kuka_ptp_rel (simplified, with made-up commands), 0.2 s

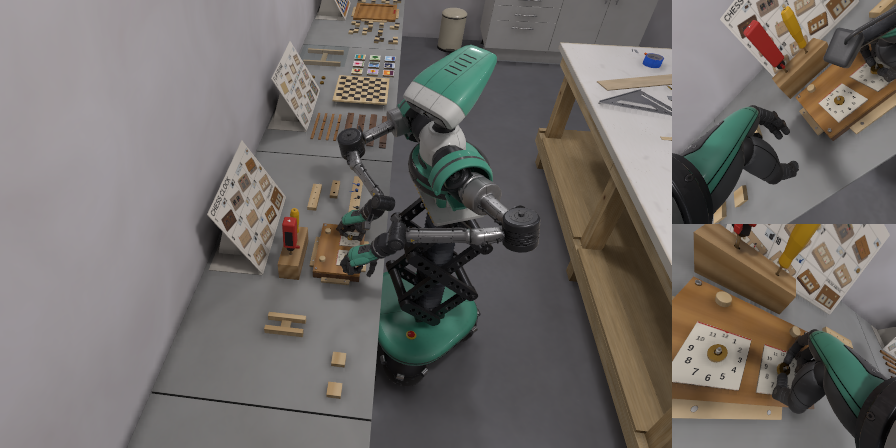R joints 82 -6 -95 96 49 -114 131, 373 116 906, 0 0 -100, 82 -57 0, 7, tips 18 32 106, 18 63 108, 7 45 62, -10 43 56, -22 41 51. L joints 53 109 -54 128 100 -41 -4, 396 352 994, 0 0 -100, -91 42 0, 44, tips 15 -17 124, 24 -77 125, 7 -77 125, -10 -40 66, -21 -39 59. Torso joints 270. Base. Camera 661 1355 2155, -14 -72 -68, -98 18 1

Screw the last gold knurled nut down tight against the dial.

R: PTP_REL {A1 3.74, A2 -0.90, A3 -2.52, A4 -0.84, A5 5.09, A6 1.99, A7 3.54}
R: GRIP(7.7)
R: SET_thumb({thumb_x -0.6, thumb_y -4.8, thumb_z 1.8})
R: SET_index({index_x -1.0, index_y 7.3, index_z 2.9})
L: PTP_REL {A1 0.06, A2 -0.01, A3 0.22, A4 0.13, A5 -0.09, A6 -0.19, A7 0.25}
L: GRIP(44.3)
